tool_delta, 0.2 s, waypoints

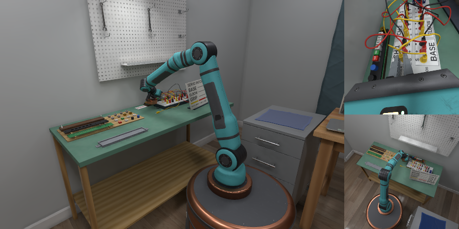R -100 428 1604, 45 60 66, 83 0 -57, 10. Base. Camera 1252, -1 34 94, 100 2 0

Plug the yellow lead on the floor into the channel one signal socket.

R499503506500499500490 B500500500
